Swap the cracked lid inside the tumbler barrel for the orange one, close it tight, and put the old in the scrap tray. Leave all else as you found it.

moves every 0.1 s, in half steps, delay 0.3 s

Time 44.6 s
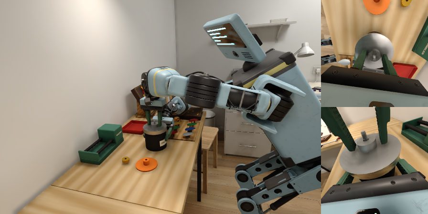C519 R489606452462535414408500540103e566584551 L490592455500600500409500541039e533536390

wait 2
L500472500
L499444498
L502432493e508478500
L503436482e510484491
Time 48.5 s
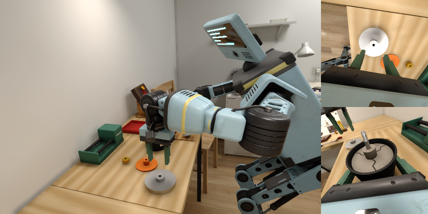C519 R489606452462535414408500540103e566584551 L496596393499600500409499541046e560552350

L492482596
L491490598
L489494599e453478561
L489494599e454482565
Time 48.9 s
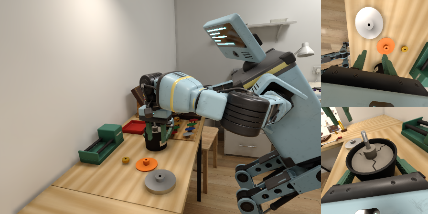C519 R489606452462535414408500540103e566584551 L494586412500600500409500541045e552543359

L491494598
L493494598
L492502596
L491514586
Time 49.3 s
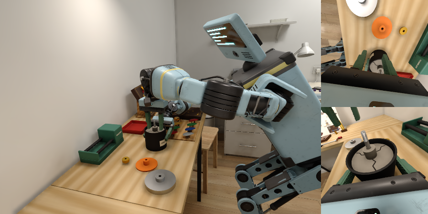C519 R489606452462535414408500540103e566584551 L492585434500600500409500541045e542538372

L493538554
L498558521e486528510
L499552502
L498536499
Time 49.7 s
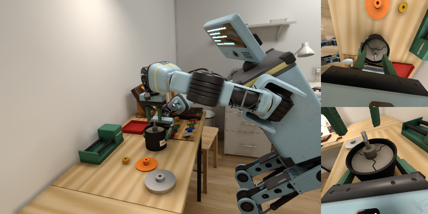C519 R489606452462535414408500540103e566584551 L491587454500600500409500541045e534534388

L500518500
L500508500
hold
L500502500
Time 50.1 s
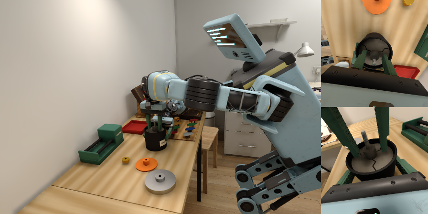C519 R489606452462535414408500540103e566584552 L490597455500600500409500541045e532538390

L500500500500500500460
L500500500500500500460
L500500500500500500460
hold
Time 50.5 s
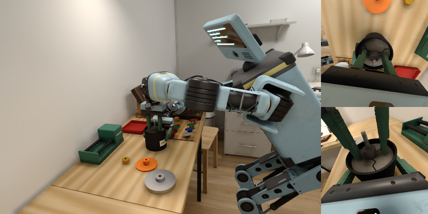C519 R489606452462535414408500540103e566584551 L491597455500600500409500541045e532539390

hold
hold
L500476500
L500450500
L500434500
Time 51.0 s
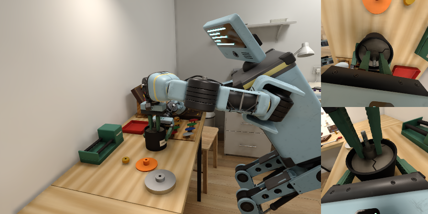C519 R489606452462535414408500540103e566584551 L491597455500600500409500541025e532539389

L499434498
L498434494
L494440485
L482460457
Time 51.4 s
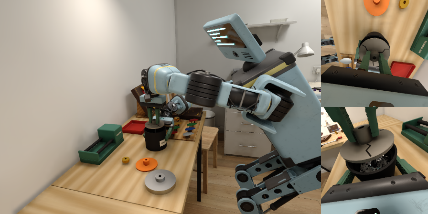C519 R489606452462535414408500540103e566584551 L491586454500600500409500541025e533535390

L470484430
L465500412e511520457
L463506407
L461508407
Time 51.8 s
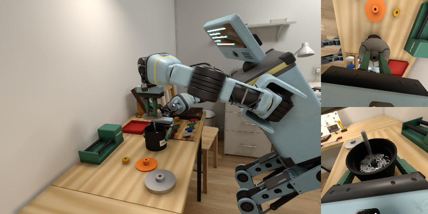C519 R489606452462535414408500540103e566584551 L488575448500600500409500541025e536530389

L461508407
L463508407
L461508407
L462510409
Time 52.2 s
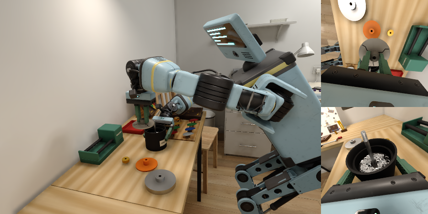C519 R489606452462535414408500540103e566584551 L479577428500600501409500541025e538534380

L464516410
L466534418
L470556430
L478576452
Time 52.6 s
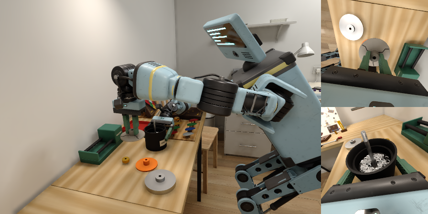C519 R489606452462535414408500540103e566584551 L471579407500600501409500541025e540536376

L488590472e496542487
L494596487e496546487
L497594497
L499578502
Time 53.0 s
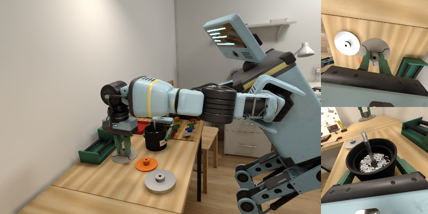C519 R489606452462535414408500540103e566584551 L465593393500600500409500541025e540542374

L501562502
L500540500
L500526500
L500512500
